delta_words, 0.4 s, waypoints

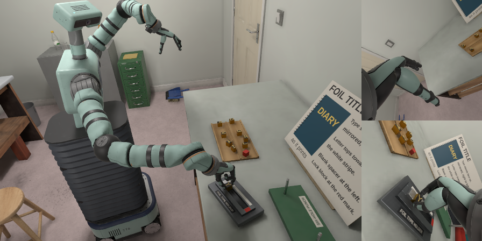R 97 654 556, 15 98 -15, 89 -7 45, 7, tips 14 26 104, 13 55 105, 6 37 53. L -88 363 1158, 0 100 0, -96 0 -29, 81, tips 13 10 103, 18 -89 104, 3 -90 105. Base. Camera 1554, -6 56 83, 100 10 0

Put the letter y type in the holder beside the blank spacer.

R right 1 down 5 away 3 tipnear 2 tipleft 3 close 7t501508498i501491497m500500500 L right 0 B500500500
